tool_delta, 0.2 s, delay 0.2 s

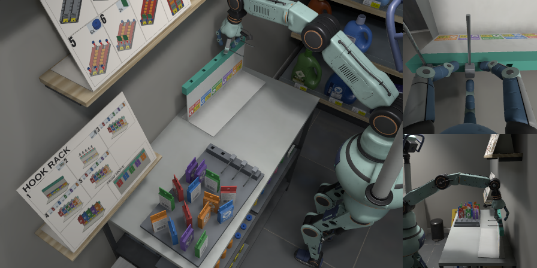R 107 1115 1356, -15 98 10, -93 -11 -36, 43, tips 0 -32 147, 26 15 146, -23 14 146. Base. Camera 2184, 0 79 62, 100 0 0

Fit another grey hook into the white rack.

R540517472502498518477t500507498i493496498m506496497 B500500500
